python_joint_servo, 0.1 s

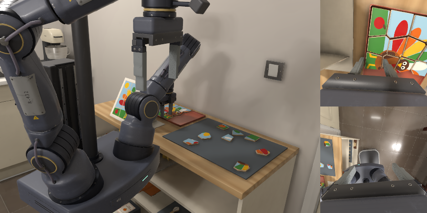R joints -24 11 16 67 -20 115 34, 354 -129 454, 0 0 -100, 0 -100 0, 110. L joints 72 31 -53 96 43 52 29, -78 615 27, -1 0 -100, 19 98 0, 56. Torso joints 535. Base. Camera 644 -570 587, -51 79 -35, 84 55 2
right.servo_j([-0.423, 0.192, 0.288, 1.168, -0.349, 2.002, 0.600])
right.gripper.move(0.110)
left.servo_j([1.255, 0.546, -0.928, 1.674, 0.757, 0.915, 0.500])
left.gripper.move(0.056)
torso.move(0.535)
base.move(0.000, 0.000, 0.000)

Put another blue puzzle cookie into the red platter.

left.servo_j([1.250, 0.539, -0.933, 1.674, 0.751, 0.921, 0.504])
